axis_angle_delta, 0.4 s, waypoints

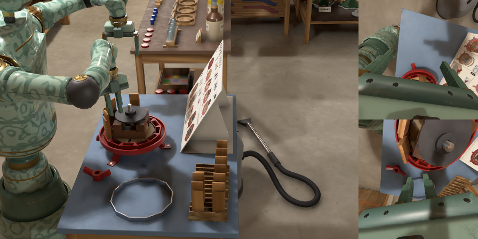R 400 -126 1005, 9 -17 -98, 89 46 0, 24. L 407 243 1056, 0 0 -100, 99 -11 0, 110. Base. Camera 602 -1648 1915, 1 85 -53, 100 -4 -4

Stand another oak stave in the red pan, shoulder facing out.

right position: 10.9 -11.5 -0.9; rotation: -0.02 -0.01 1.00 24.0
left position: 0.0 0.0 0.0
